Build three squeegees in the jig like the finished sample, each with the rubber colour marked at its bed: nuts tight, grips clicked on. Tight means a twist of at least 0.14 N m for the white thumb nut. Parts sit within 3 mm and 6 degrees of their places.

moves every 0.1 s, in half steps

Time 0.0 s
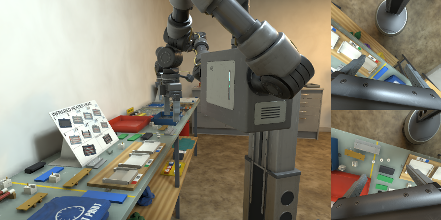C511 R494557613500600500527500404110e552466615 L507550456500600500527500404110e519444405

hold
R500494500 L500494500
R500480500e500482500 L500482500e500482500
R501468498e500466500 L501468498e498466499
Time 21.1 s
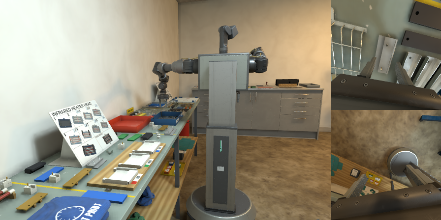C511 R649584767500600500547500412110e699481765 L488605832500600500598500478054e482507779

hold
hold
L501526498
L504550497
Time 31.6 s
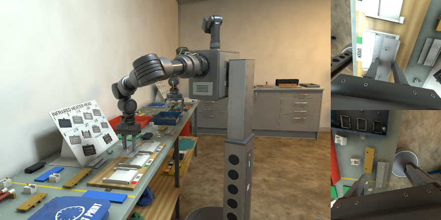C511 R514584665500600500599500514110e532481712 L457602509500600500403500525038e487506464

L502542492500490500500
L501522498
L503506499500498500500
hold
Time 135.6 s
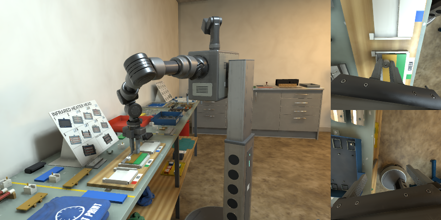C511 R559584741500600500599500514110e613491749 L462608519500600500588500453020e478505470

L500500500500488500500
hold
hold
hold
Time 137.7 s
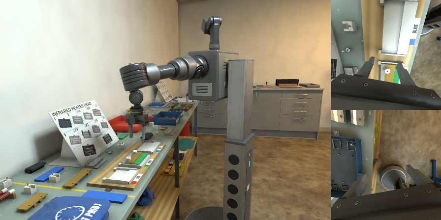C511 R559585741500600500599500514110e613491749 L463594535497600501593503463062e471513476

L504500537501500503500e464504534
L505498536501500503500e467500533
L503500537e467498533
L500500542501500503500e463500540
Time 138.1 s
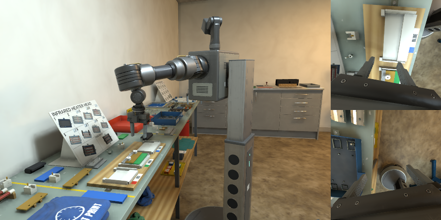C511 R559584741500600500599500514110e613491749 L463594542496600502593505463062e464513483

L503500574502498505500e436500580
L507500612502498505500e408496634
L508500634503498508500e402480670
L509498639503498508500e417460686
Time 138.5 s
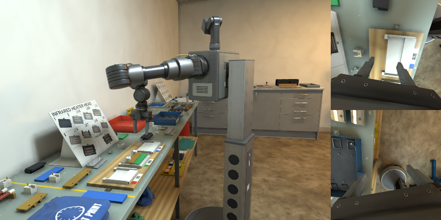C511 R559584740500600500599500514110e613491749 L464595562492600504593509465062e448512507

L509498639503498508500e436444696
L508498637504498506500e463432699
L509498635504498506500e487428691
L508500632503498508500e505454673
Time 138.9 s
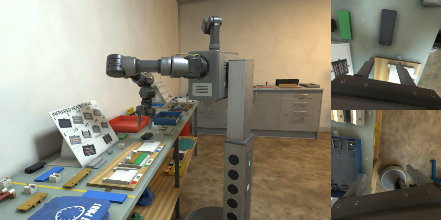C511 R559585741500600500599500514110e613491749 L466594591486599505593515466062e439499548

L509520617504494506500e515500642
L507544592502488505500
L504554553503488504500
L501546521502490501500
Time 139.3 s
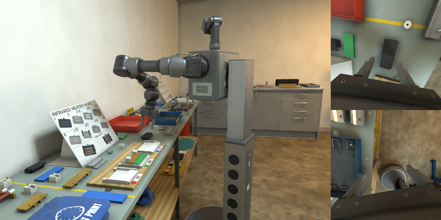C511 R559585741500600500599500514110e613491749 L467601611481598505594519473062e442502572

L500528500
hold
L501502498
hold
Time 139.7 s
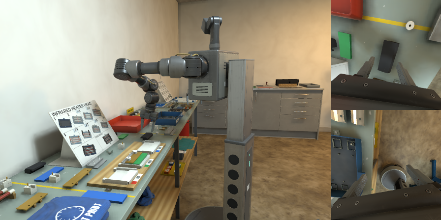C511 R559584741500600500599500514110e613491749 L467605611482598505595519475062e442505572

hold
L499522497
L497544496
L499546497500498500500
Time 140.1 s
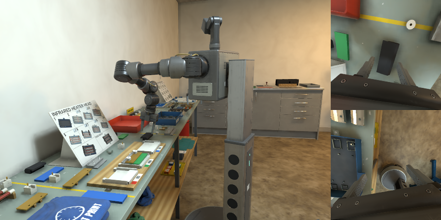C511 R559584741500600500599500514110e613491749 L467609611482598505595519475062e442509572

L500534500
L500520500
L500510500
hold
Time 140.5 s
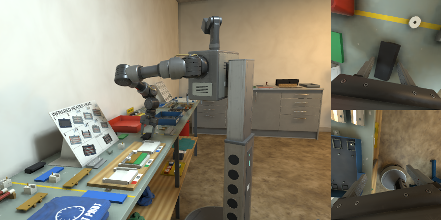C511 R559584741500600500599500514110e613491749 L467614611482598505595519476062e443514572

hold
L500498500500500500477
hold
hold
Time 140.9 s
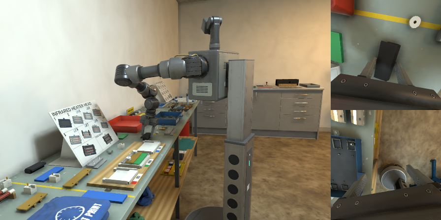C511 R559584741500600500599500514110e613491749 L467614610482598505595519476049e443514572

hold
hold
hold
L501464498500498500500
L500428496500492500500
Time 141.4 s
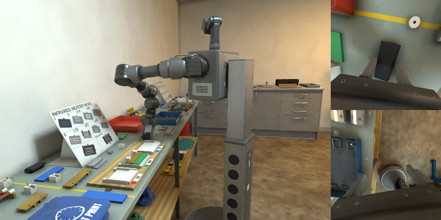C511 R559584741500600500599500514110e613491749 L467612610482598505595519476048e442512572

L496404480500478500500
L494404462500462500500e499400484
L488438437500442500500e501414478
L482474416498428499500e495452455
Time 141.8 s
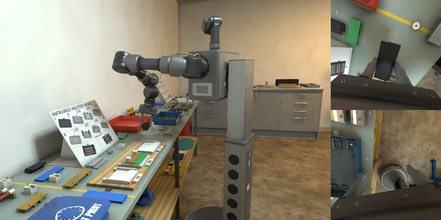C511 R559584741500600500599500514110e613491749 L466595603481598501598519501048e442494568

L482496407498424499500e492486443
L481500405498422499500e490494431
L483500406500422500500e492494423
L484500406500422500500
